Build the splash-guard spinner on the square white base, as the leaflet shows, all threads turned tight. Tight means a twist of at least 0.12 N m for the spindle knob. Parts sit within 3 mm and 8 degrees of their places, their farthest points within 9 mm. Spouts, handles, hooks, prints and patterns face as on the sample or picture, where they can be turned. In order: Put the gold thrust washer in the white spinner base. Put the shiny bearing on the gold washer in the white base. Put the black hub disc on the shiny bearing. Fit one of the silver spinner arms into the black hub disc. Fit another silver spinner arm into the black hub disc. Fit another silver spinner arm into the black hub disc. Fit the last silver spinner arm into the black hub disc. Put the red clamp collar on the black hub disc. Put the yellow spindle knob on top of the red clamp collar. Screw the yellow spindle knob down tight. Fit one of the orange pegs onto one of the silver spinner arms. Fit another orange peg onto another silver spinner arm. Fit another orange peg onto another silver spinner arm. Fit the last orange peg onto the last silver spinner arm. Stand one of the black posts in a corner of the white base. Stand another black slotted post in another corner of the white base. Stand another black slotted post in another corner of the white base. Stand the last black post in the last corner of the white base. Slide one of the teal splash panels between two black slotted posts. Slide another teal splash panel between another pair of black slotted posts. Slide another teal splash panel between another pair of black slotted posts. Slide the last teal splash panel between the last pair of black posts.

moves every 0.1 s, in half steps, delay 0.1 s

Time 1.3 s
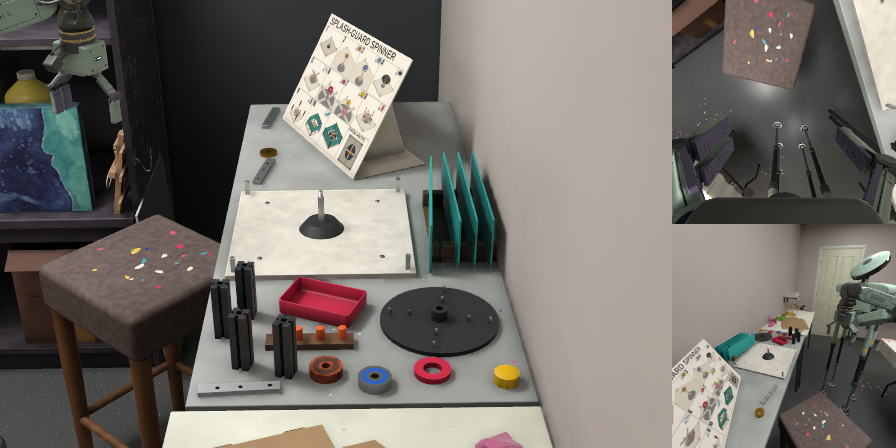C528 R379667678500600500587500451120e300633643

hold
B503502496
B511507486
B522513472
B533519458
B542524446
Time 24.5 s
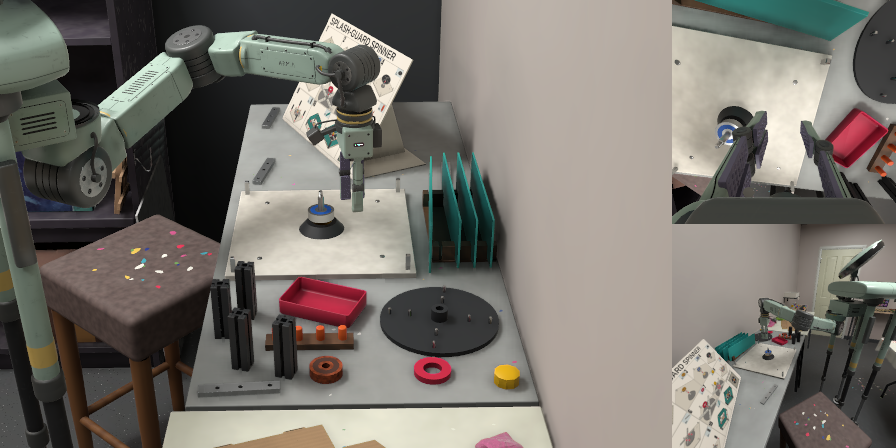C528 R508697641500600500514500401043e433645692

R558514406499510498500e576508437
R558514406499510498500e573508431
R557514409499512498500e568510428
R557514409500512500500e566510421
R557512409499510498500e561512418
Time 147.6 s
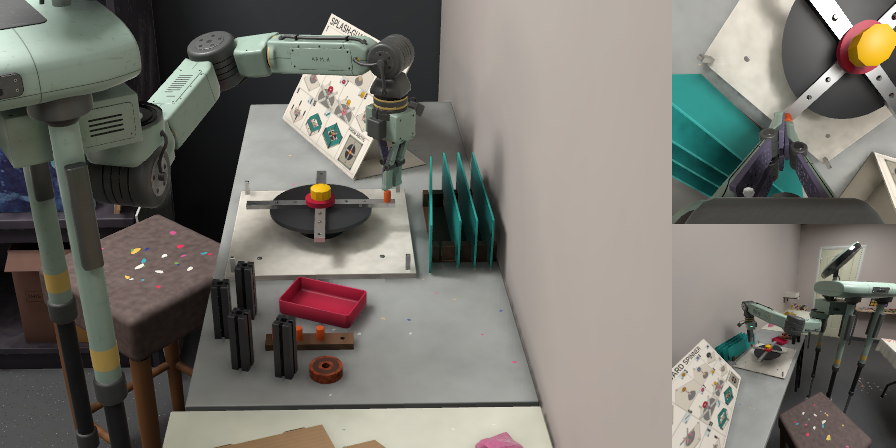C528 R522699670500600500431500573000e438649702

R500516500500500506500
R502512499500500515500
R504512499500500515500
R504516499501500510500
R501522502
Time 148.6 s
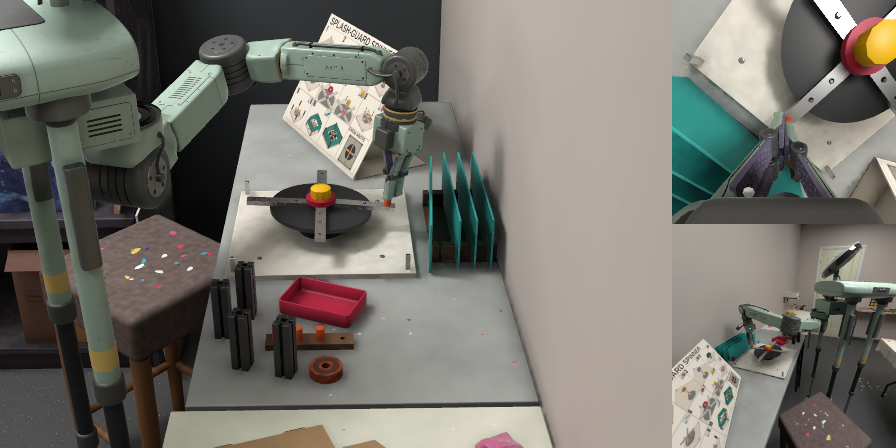C528 R523704669490600501432493573000e444651700

R499528502
R499518502498500499500
R499508502499500496500
R496498501498500494500
R496492501499500490500
R494488502498500486500
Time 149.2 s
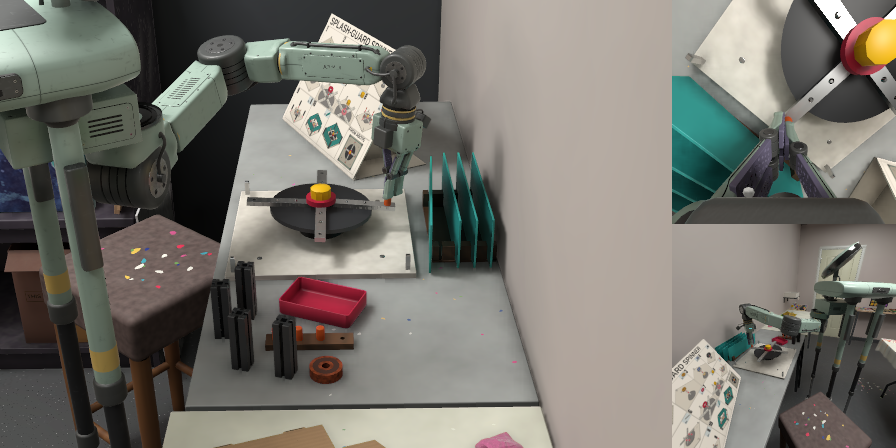C528 R522704669493600500431495573000e443651700

R496490501499500488500
hold
hold
hold
hold
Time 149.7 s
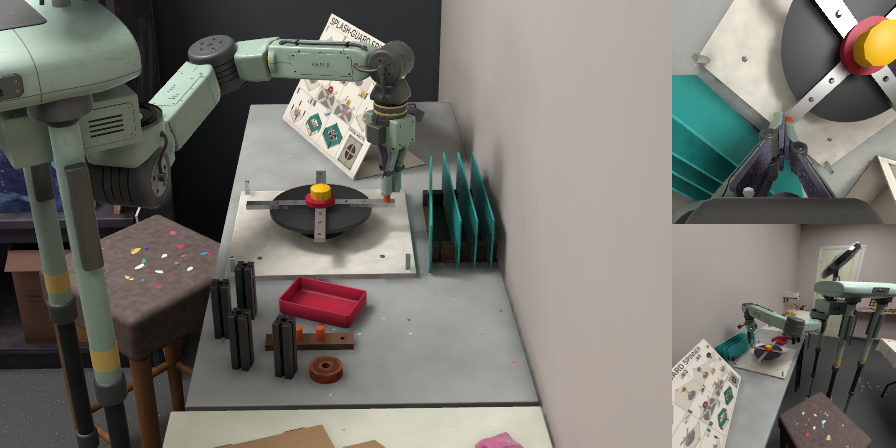C528 R522702670500600500431500573000e438651702

hold
R500482500
R500466500500500500523e497480497
R500454500e497474495
R500458500e498476494
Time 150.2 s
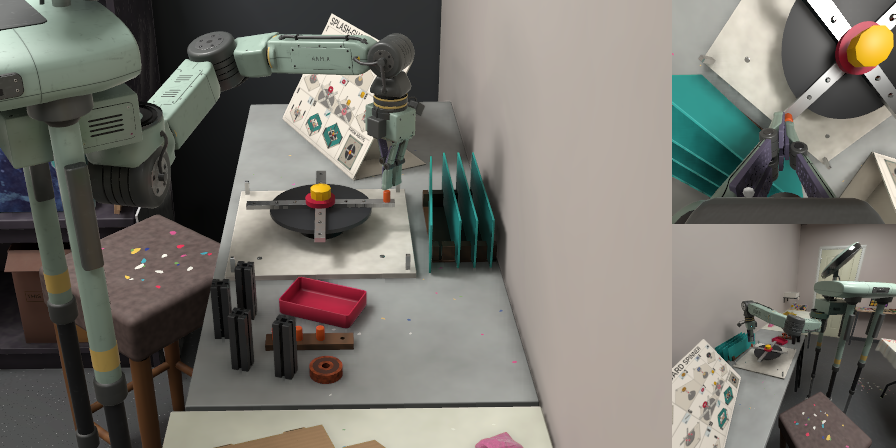C528 R522696670500600500431500573003e438648702

R500476500
hold
R500500500
hold
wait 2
B496502500
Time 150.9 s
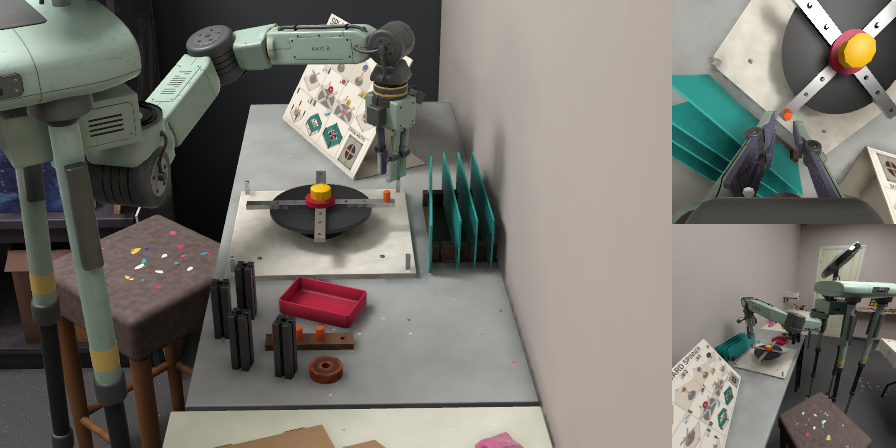C528 R522693670500600500431500573023e438646701

B485505500
B470511500
B456515501
B449518501
B448519501
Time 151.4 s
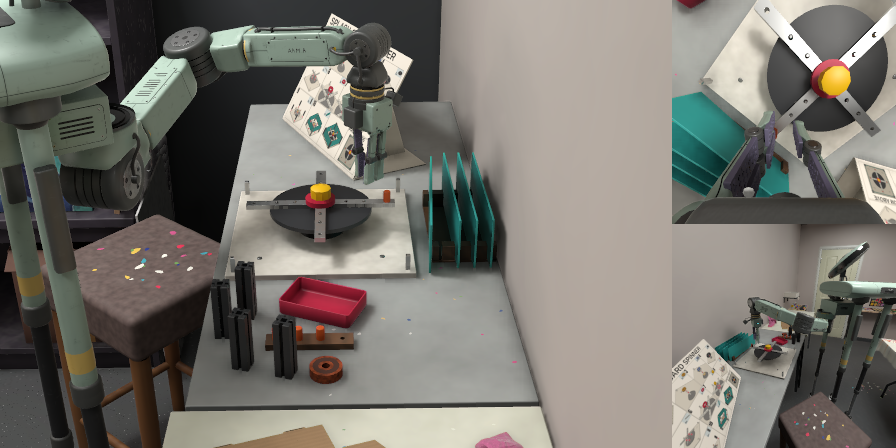C528 R508693667499600500431500573023e427646699

B453517501
B464513501
B478508500
hold
hold
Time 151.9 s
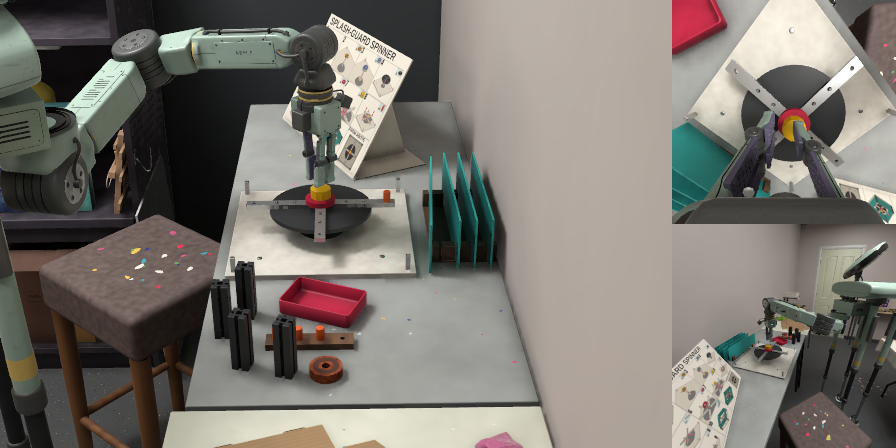C528 R487693664500600500431500572023e404646695

hold
hold
hold
hold
hold
hold
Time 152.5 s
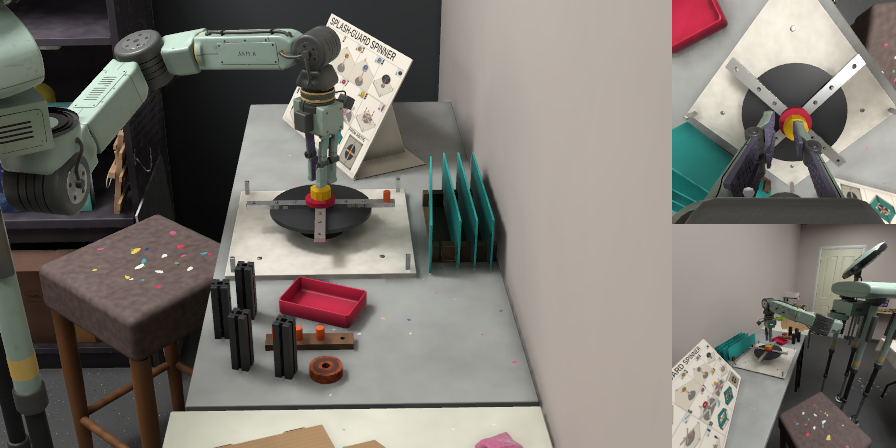C528 R488693664500600500431500572023e405646695

R496502485500496500500
R493504467500490500500
R488506439500484500500
R483508418500480500500e514486490
R478510400500476500500e521482486
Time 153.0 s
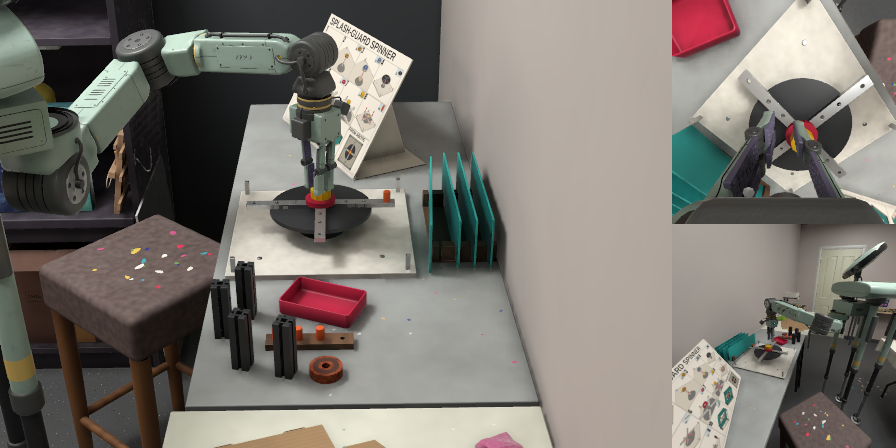C528 R486694655500600500425500567023e406646695

R477512396500472500500e526480483
R479512396500472500500e532482479
R476512393498472501500e539480473
R476512393498472501500e540478471
R477512394498472501500e552498470
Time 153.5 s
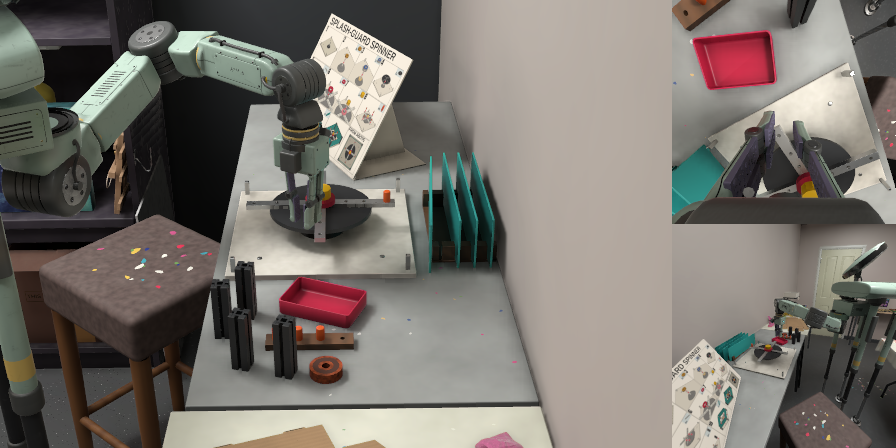C528 R481697628500600500412500547023e413641690

R479512394500472500500e564516467
R477512390500470500500e566506458
R478512392498470501500e562494451
R477512394498472501500e567510447
R477512396500472500500e568514443
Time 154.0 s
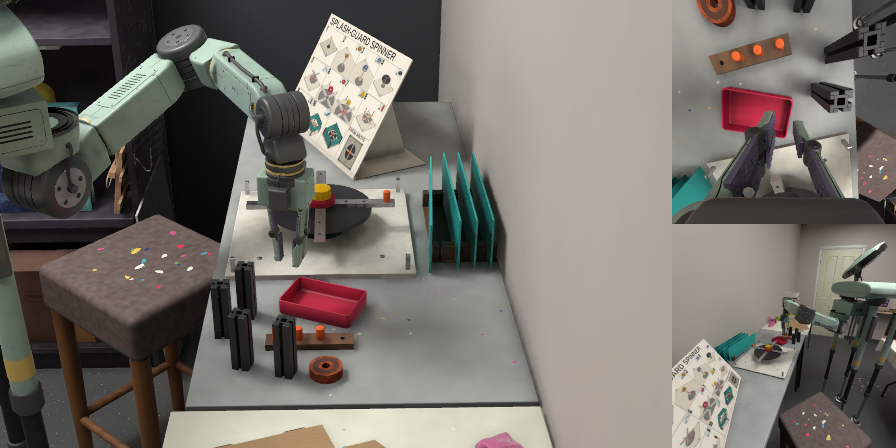C528 R475700598500600500402500520023e432640677

R479516394500472500500e564502436
R480528406500474500500e552494439
R485540425498480499500e542502448
R491544457498488499500e527510468
R497540482e513514488
